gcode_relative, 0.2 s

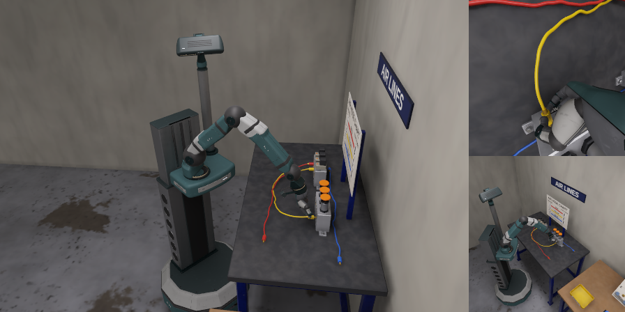R 622 238 50, 82 -11 -56, -46 46 -76, 4, tips 19 33 106, 19 59 108, 6 45 62. Base. Camera 1401 -788 1190, -67 52 -53, 63 77 -5

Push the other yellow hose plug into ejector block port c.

G91 G1 X4.2 Y3.9 Z1.0 A0.0 B0.0 C0.0 S0.0
M100 (thumb) -0.7 2.0 -2.1
M100 (index) -0.3 -2.1 -2.1
